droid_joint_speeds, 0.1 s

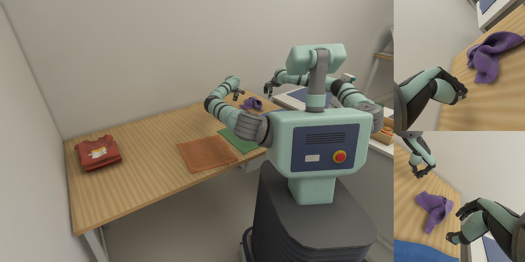R joints 100 40 -67 83 75 -85 88, 685 -29 907, 14 2 -99, 98 11 14, 40, tips 13 13 104, 18 66 105, 4 66 105. L joints 89 45 -58 63 82 -62 26, 757 160 849, 14 7 -99, -88 46 -10, 0, tips 11 -37 103, 19 -42 105, 2 -42 105. Torso joints 130. Base. Camera -630 452 1523, 84 -2 -55, -5 -100 -4

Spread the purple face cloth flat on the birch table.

[0.00, 0.00, 0.00, 0.00, 0.00, 0.00, 0.00, 0.50, 0.000, 0.000, 0.000, 0.000, 0.000, 0.000, 0.000, 0.000, 0.000, 0.09, -0.15, -0.02, -0.20, -0.02, -0.17, 0.61, 0.62, -0.001, 0.070, 0.001, -0.001, -0.069, -0.003, 0.001, -0.070, -0.001, 0.000, 0.000, 0.000, 0.00]
